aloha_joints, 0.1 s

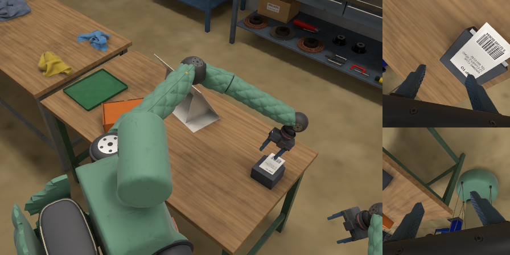R joints 58 42 -64 92 97 -88 51, 776 -172 956, -29 42 -86, -19 -91 -38, 80. L joints 90 37 -113 84 104 -93 90, 793 271 944, -43 17 -89, 63 -65 -43, 68. Torso joints 786. Base. Camera -70 -545 2251, 34 61 -71, 88 -48 1
[1.579, 0.651, -1.967, 1.462, 1.810, -1.618, 1.578, 0.62, 1.017, 0.734, -1.122, 1.603, 1.688, -1.538, 0.899, 0.73, 0.786, 0.000, 0.000, 0.000]

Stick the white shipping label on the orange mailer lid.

[1.554, 0.625, -1.955, 1.366, 1.869, -1.650, 1.669, 0.59, 1.017, 0.734, -1.121, 1.603, 1.689, -1.538, 0.899, 0.73, 0.786, 0.000, 0.000, 0.000]
